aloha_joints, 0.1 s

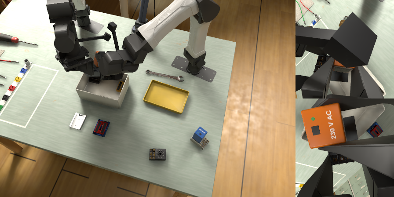R joints 37 16 81 65 92 63, 362 -32 149, 27 16 -95, 41 87 27, 56. L joints 31 5 110 38 47 85, 296 -14 168, -6 -76 -65, -70 50 -51, 34. Camera 745 414 904, -43 -22 -87, -47 89 1
[0.539, 0.084, 1.918, 0.663, 0.821, 1.479, 0.46, 0.643, 0.283, 1.407, 1.131, 1.606, 1.104, 0.74]

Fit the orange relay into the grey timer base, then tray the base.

[0.523, 0.105, 1.918, 0.663, 0.773, 1.448, 0.33, 0.643, 0.278, 1.421, 1.122, 1.607, 1.109, 0.61]
